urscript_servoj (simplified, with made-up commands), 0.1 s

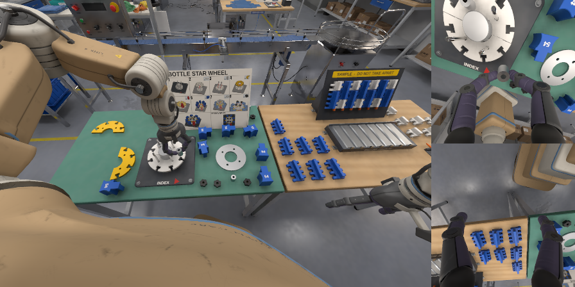R joints 110 58 -116 129 -76 2 58, 294 -347 171, 0 0 -100, -18 98 0, 126, tips 0 -74 146, 0 74 147. L joints 102 36 -114 119 -70 -1 -53, 336 250 143, 1 0 -100, 72 -69 1, 15, tips 0 16 146, 0 -15 146. Torso joints 583. Base. Head 17 54. Camera 87 21 622, 55 17 -81, 30 -96 0
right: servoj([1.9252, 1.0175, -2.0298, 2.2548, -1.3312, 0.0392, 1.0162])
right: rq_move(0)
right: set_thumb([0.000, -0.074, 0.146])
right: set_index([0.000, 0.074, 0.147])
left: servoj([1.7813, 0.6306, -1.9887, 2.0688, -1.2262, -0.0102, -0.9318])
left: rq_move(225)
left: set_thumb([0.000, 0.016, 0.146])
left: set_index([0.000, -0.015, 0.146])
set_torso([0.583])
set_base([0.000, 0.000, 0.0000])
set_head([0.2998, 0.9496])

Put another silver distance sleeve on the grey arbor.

right: servoj([1.9256, 1.0165, -2.0295, 2.2539, -1.3317, 0.0395, 1.0162])
left: servoj([1.8200, 0.7660, -1.9917, 2.0905, -1.2705, 0.0242, -0.8528])
left: rq_move(255)
left: set_thumb([0.000, 0.005, 0.141])
left: set_index([0.000, 0.003, 0.139])
set_base([0.000, 0.000, 0.0001])
